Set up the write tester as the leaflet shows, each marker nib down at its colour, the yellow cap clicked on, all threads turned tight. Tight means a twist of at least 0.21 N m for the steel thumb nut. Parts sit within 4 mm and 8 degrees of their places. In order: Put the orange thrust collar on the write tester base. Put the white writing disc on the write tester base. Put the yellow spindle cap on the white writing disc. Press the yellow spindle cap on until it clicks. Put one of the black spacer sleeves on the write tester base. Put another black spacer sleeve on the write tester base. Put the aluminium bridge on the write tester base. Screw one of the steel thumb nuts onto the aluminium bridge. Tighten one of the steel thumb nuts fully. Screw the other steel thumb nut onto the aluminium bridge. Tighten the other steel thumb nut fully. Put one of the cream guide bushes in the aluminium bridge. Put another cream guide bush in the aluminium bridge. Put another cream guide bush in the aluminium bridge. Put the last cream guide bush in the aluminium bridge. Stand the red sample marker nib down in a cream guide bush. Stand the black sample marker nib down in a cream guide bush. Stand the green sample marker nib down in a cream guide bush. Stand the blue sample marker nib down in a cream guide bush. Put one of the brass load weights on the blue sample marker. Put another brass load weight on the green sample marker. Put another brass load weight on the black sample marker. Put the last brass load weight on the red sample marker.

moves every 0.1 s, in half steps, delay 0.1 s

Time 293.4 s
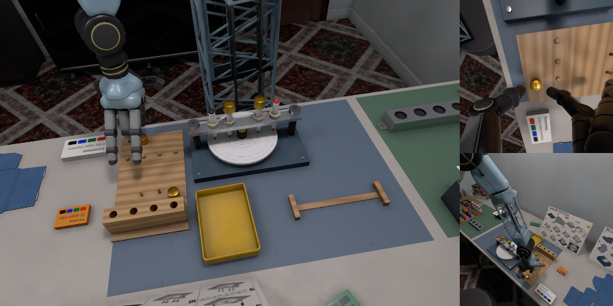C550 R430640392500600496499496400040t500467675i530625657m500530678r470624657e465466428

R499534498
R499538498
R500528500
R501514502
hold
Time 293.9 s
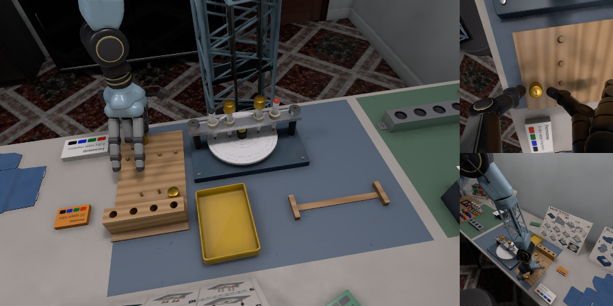C550 R430648392500600496499496400040t500467675i530625657m500530678r470624657e461472424

hold
hold
Rt500502500m500497500
R500500500500498500500t500506500m500494500
Rt500509500m500491500
R500500500500500500500t500504500m500498500
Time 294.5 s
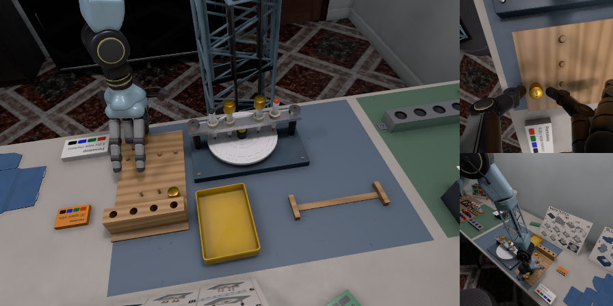C550 R430648392500600496499496400033t500470675i530625657m500526678r470624657e461472425

Rt500503500i500499501m500495499r500498501
Rt500506499i500495504m500489497r500493506
Rt500510497i500492507m500484495r500492506
R502496499i500493506r500492506
R508478498t500510497i500492506m500486495r500492506e521484502
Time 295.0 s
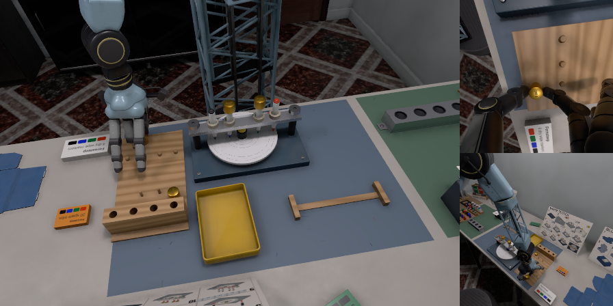C550 R430648392500600496499496400022t500475675i530620662m500521677r470617663e461472425

R518456497i500492506r500492505e540468509
R540436494i500492505r500492505
R562424490i500492505r500492505
R575420486i500493504r500492504
R580422487i500492504r500492504
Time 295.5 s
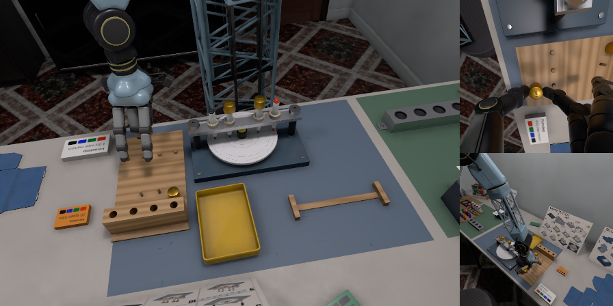C550 R440633390500600495499495400022t500476675i530607670m500521677r470606670e478458430

R581426486i500493504r500493504
R583428486i500493503
R587430485i500494503r500495503
R587432485
R581442486
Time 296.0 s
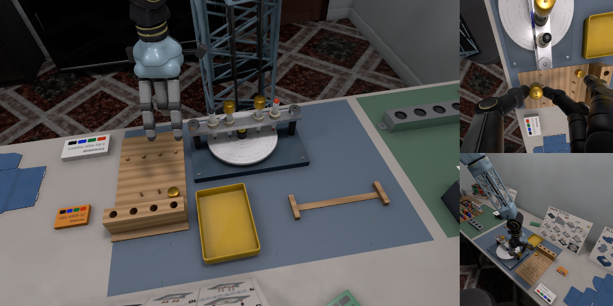C550 R463613387500600495499495400022t500476675i530597675m500521677r470596675e500445441

R573452487
R561468488
R546486493
R524506495
R508516498
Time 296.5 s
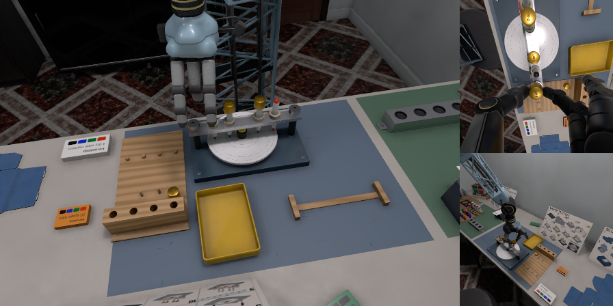C550 R480605385500600496499496400022t500476675i530595676m500521677r470595676e510442447

R500512500
hold
hold
hold
hold
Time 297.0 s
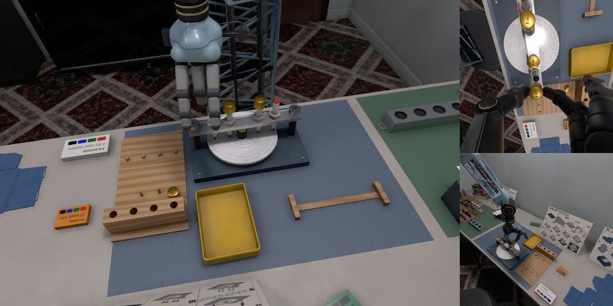C550 R480607385500600496499496400022t500476675i530595676m500521677r470595676e509442445

hold
hold
R510504499500502500500
R518508499
R516516497
R506524500
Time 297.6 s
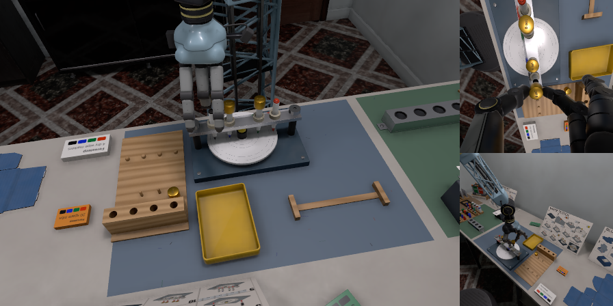C550 R483609384500600496498496400022t500476675i530595676m500521677r470595676e510443444

R498528501
R498526501
R501518502
R501510504
R499506504
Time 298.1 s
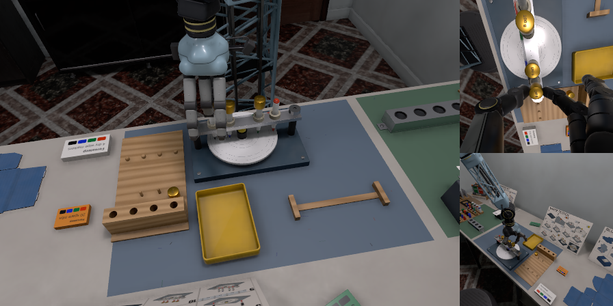C550 R483615385500600496498496400022t500476675i530595676m500521677r470595676e509446440

R499506504
hold
hold
hold
R500500500
Rt500506498m500491497
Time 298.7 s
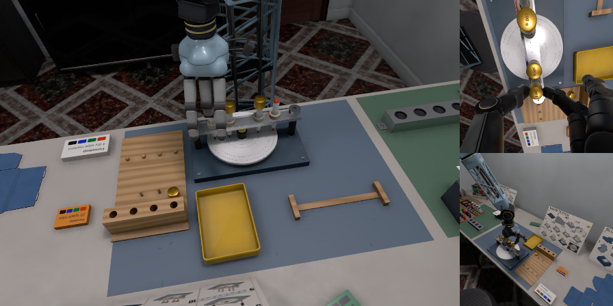C550 R483615385500600496498496400022t500476675i530595676m500521677r470595676e508446439

Rt500501500m500498500
R500500500500498500500t500499500m500501500
hold
R500500500500500500500t500499500
Rt500499500m500501500
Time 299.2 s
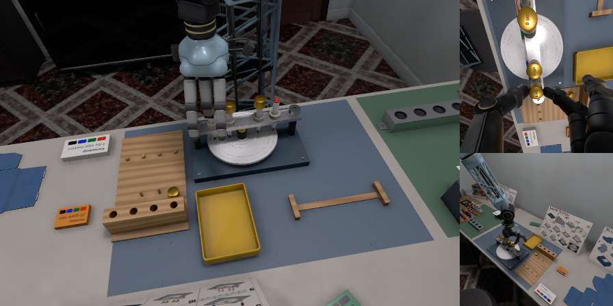C550 R482615385500600496499496400025t500474676i530595676m500523677r470595676e508446439

R500492500t500496500m500504500
R500470500t500492500i500513493m500508500r500513493
R499452498500498500500t500494500i500518489r500520489
R494452493501488502500t500497500i500522486r500520488e515482529
R489466483502474501500i500516489r500516489
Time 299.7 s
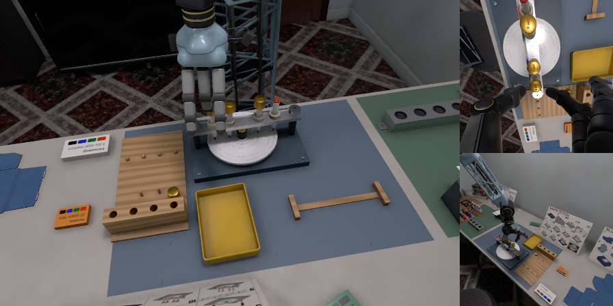C550 R482607385500600495503495400039t500467676i530612666m500530678r470613667e510442445

R483488470504454501500i500511492r500511491
R474506462504442501500i500506495
R470520457506436500500r500503497
R472526456506432500500r500505496
R472530456504432499500
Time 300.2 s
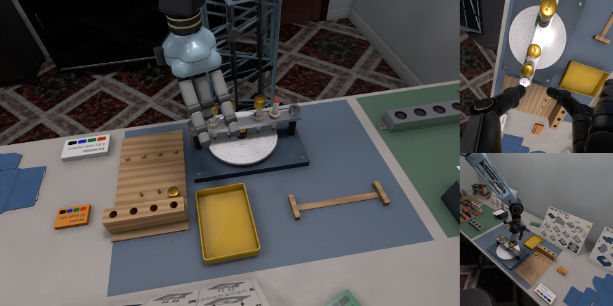C550 R476609374500600501554501416040t500467676i530624658m500531678r470622660e503447438

R472532456504432499500i500501499r500503497
R472536456506434498500
R472538456506434498500
R472540456505432496500
R472542456505432496500e456548459
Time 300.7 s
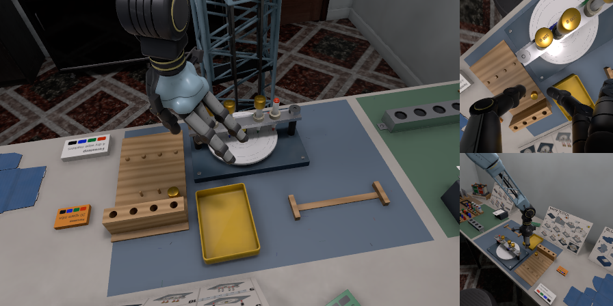C550 R469619362500600506594502466040t500467676i530623658m500531678r470625657e490459426

R472544456505434496500e460552458
R472548456505434496500
R470550457505434496500
R473552458505436496500
R478554461505442494500
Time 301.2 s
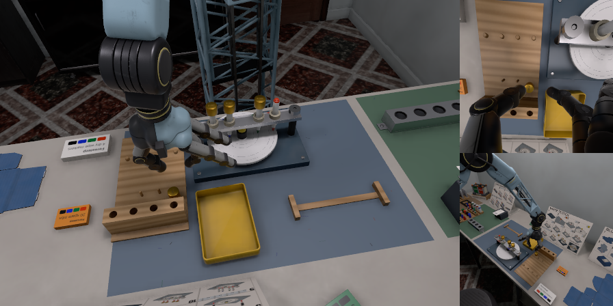C550 R461632350498599512596499528040t500467676i530623658m500531678r470625657e478474414

R483550472505456496500
R489538484502476499500
R498522494
R502508501
R501502502498500501500
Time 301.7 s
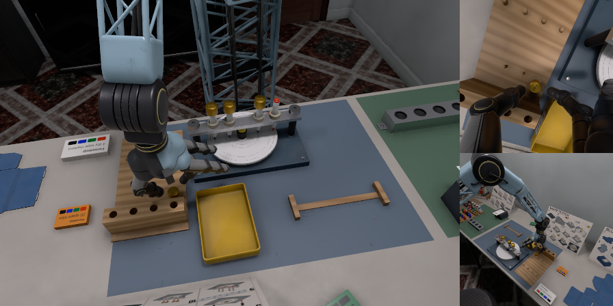C550 R459640346496599514587496548040t500467676i530623658m500531678r470625657e474483409

hold
hold
hold
R500516500
R499534498
R500538500
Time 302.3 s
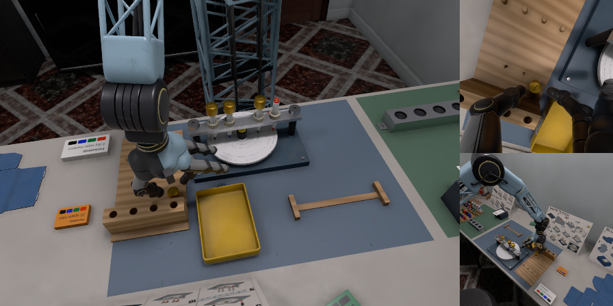C550 R459643346496599513587497548040t500467676i530623658m500531678r470625657e473486408

R500528500
R500512500
hold
hold
hold
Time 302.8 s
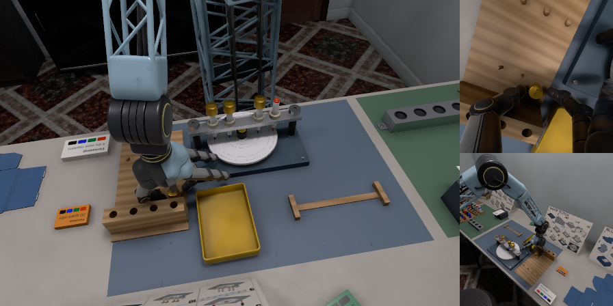C550 R459648346496599513587497548040t500467676i530623658m500531678r470625657e473488406

Rt500503500m500498500
R500500500500498500500t500507500m500494500
Rt500510500m500491500
R500500500500500500500t500503500m500494500
Rt500503499i500500499m500496499r500499501
Rt500507498i500497502m500491497r500493506
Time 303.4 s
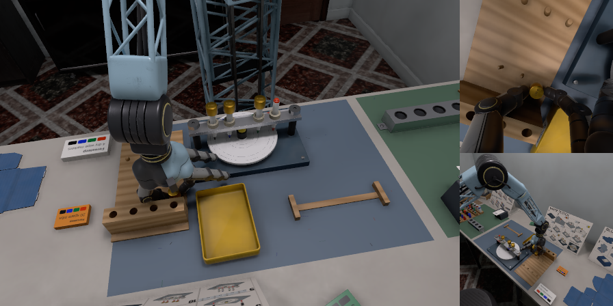C550 R459648346496599513587497549026t500474676i530623659m500523678r470624657e473488406

Rt500511497i500494505m500485495
R501496502t500510497i500494505r500492506
R501476502t500510497i500495504m500486495r500492506
R500450500i500495503r500492506
R505420503i500496503r500492505
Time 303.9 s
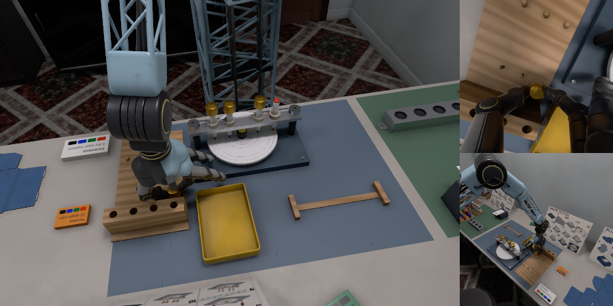C550 R459643346496599513587497549022t500477675i530611668m500522677r470613666e473485408

R513402509500498500500i500497502r500492505
R527396515500494500500i500496503r500492505e529426548
R541402525502490499500i500498501r500492505e536428550
R556414535502488499500r500492504e538430551
R567426543502486499500
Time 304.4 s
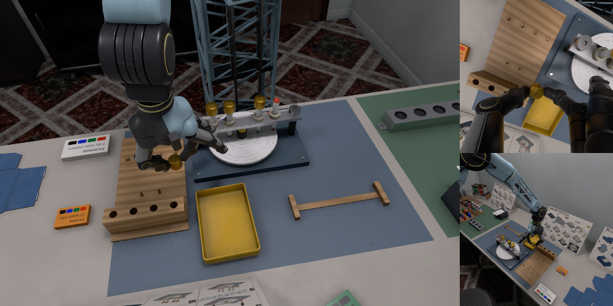C550 R467617352495599512584497555022t500477675i530607671m500522677r470600674e481465422

R577438548502484499500i500497502r500496502
R584448550502482499500i500496502r500496501
R587458554502480499500
R588464557502480499500
R590472559502480499500i500496502
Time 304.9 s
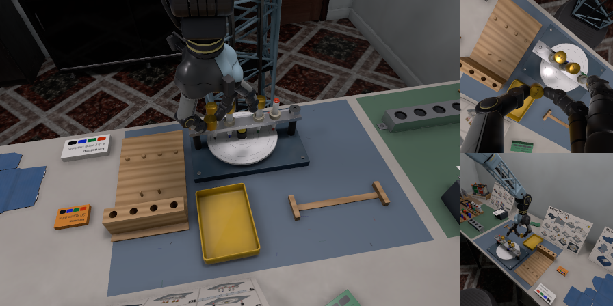C550 R489604366493599511573498568022t500477675i530603673m500522677r470594676e492450436

R592480558502480499500
R592486558502480499500
R592492556502480499500i500497501
R589500555502480499500
R584506552502482499500i500497501
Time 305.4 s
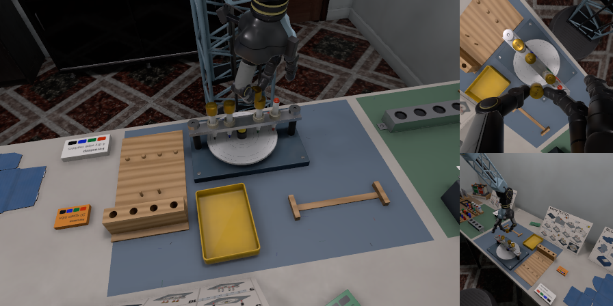C550 R514601383490599510558498581022t500477675i530598675m500522677r470594676e503443445

R567514543501486498500i500497501
R549518531499490498500
R524522518502494499500
R508520506
R500512500
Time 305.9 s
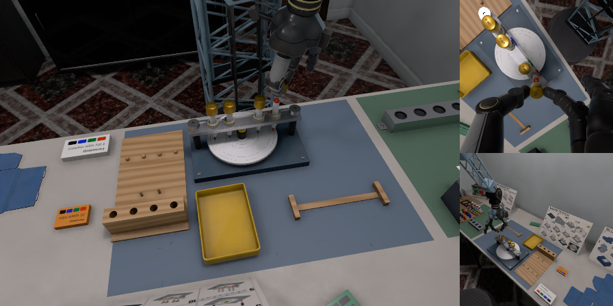C550 R525606390489599510551497586022t500477675i530595676m500522677r470594676e508443444

R500504500499500498500
hold
hold
hold
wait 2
R491502505
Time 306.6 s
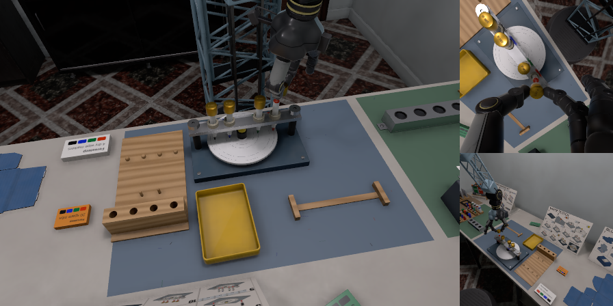C550 R525607390490599510551497586022t500477675i530595676m500522677r470594676e508443444

R484508509
R488516508
R497524503
R500528500
R500526500
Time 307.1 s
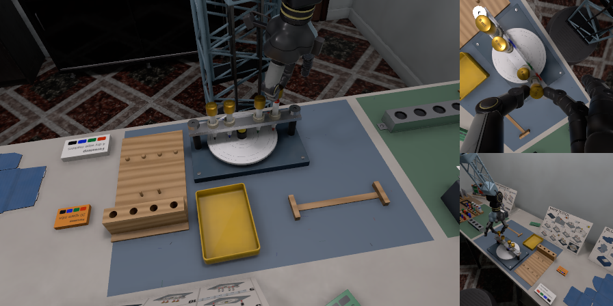C550 R523611391490599510551497586022t500477675i530595676m500522677r470594676e507445441

R500518500
R500510500
R500506500
R500506500
hold
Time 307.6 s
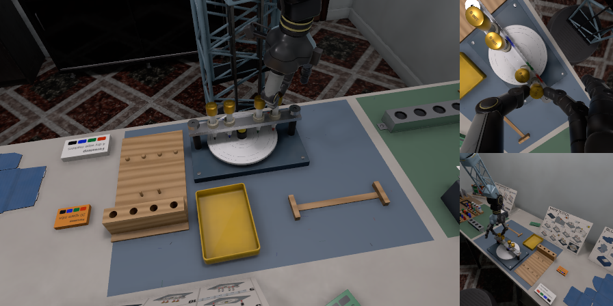C550 R523615391490599510551497586022t500477675i530595676m500522677r470594676e507447438

hold
R500500500
hold
Rt500507498m500489497
Rt500502499m500496499
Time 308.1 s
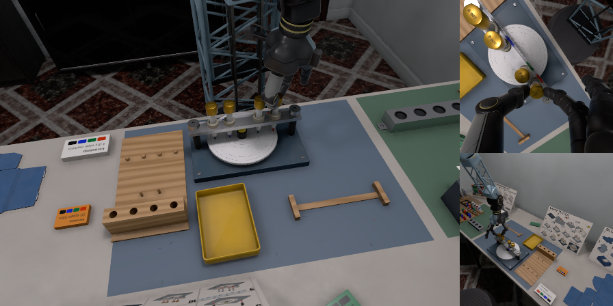C550 R523615391490599510551497586022t500477675i530595676m500522677r470594676e508447438

Rt500499500m500501500
hold
Rt500499500
Rt500499500m500500499
R500496500t500496500i500504498m500503500r500504498
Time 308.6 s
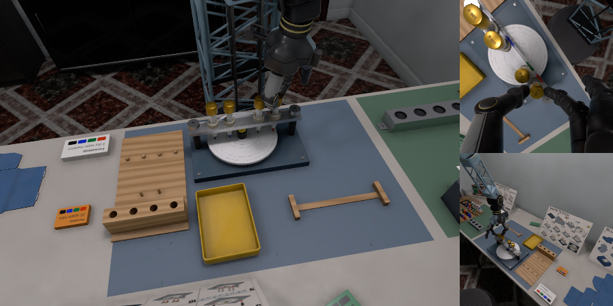C550 R523615391490599510551497586026t500475675i530595676m500524677r470594676e508447438

R500478500t500491500i500512494m500508500r500512494
R498456501t500488500i500520489m500511501r500516491
R486440502498500499500t500488500i500520488m500512500r500520488
R472436504497500497500i500516489m500508500e486464565
R448438509496500493500i500510492m500504500r500509494e481464570
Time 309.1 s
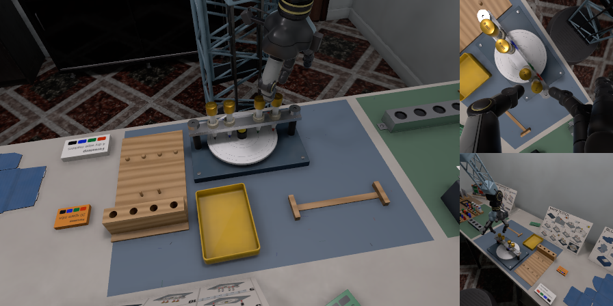C550 R520604391491599508551498586052t500462676i530619662m500537678r470616664e505440449

R430444510495500489500r500508494e469466572
R424456510494502487500i500503497e462476563
R426472510494502487500i500502498r500505496
R446492508495500491500i500502498
R468506505i500504496
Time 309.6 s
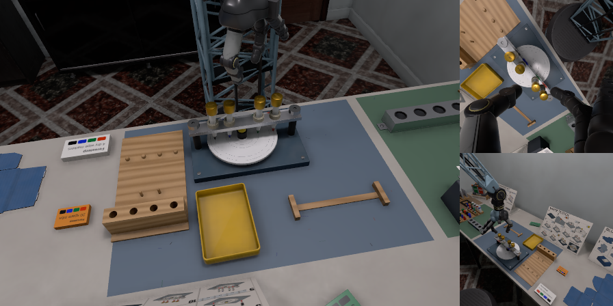C550 R502594394502600503551497586055t500460676i530622660m500538678r470625657e496435464

R488510501
R498506499500500500500
hold
hold
Ri500504496
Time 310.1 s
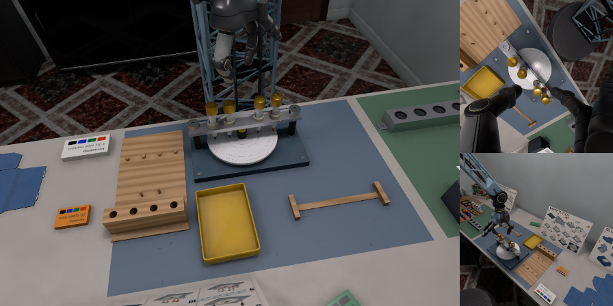C550 R500595394502600502551497586055t500460676i530622659m500538678r470625657e495435463

hold
Ri500503497
hold
hold
Ri500503497
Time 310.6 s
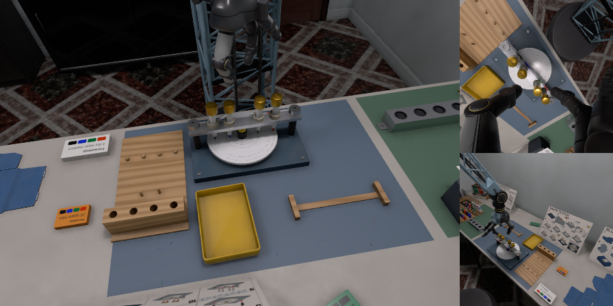C550 R500595394502600503551497586055t500460676i530621660m500538678r470625657e495435463

hold
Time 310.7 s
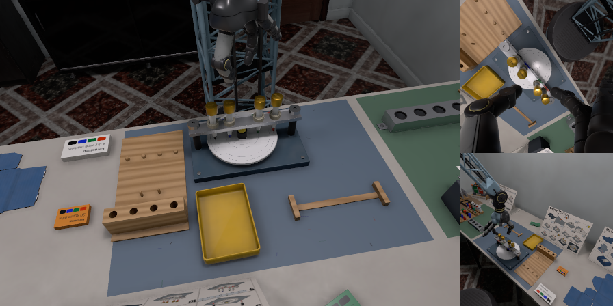C550 R500595394502600503551497586055t500460676i530621660m500538678r470625657e495435463

hold
Ri500503497
hold
hold
Ri500503497
hold
Ri500503497
Ri500503497
Ri500506494
done
